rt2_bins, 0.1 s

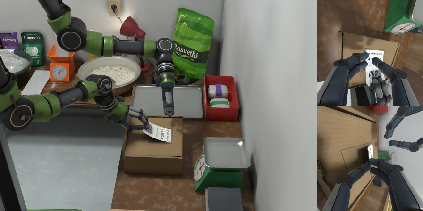R 487 63 135, 86 -6 -51, 51 -3 86, 0, tips 0 -6 144, 12 6 146, -12 6 146. L 581 110 163, 7 -39 -92, 2 -92 39, 8, tips 0 13 146, 12 -12 146, -12 -12 147. Base. Camera 517 -1112 1098, 2 80 -60, 100 -2 0

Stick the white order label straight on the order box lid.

0 128 128 128 128 128 128 255 128 128 128 128 128 128 128 128 128 128 128 128 128 128 128 239 128 128 128 128 128 128 128 128 128 128 128 128
